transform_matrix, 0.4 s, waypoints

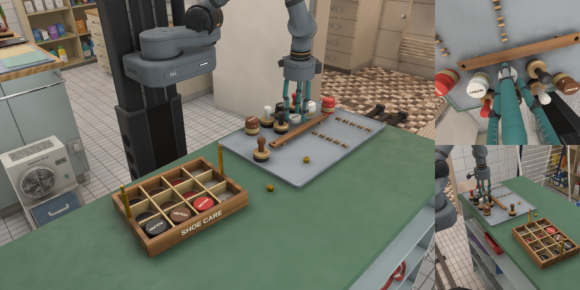R 444 272 46, 0 0 -100, 50 -86 0, 50. Base. Camera 1102 -609 602, -66 53 -53, 65 76 -5
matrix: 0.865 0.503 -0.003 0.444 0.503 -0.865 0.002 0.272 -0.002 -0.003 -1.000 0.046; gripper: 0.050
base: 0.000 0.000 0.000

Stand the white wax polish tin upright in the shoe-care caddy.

matrix: 0.866 0.501 -0.001 0.445 0.501 -0.866 0.003 0.271 0.001 -0.003 -1.000 0.080; gripper: 0.043
base: 0.000 0.001 0.000
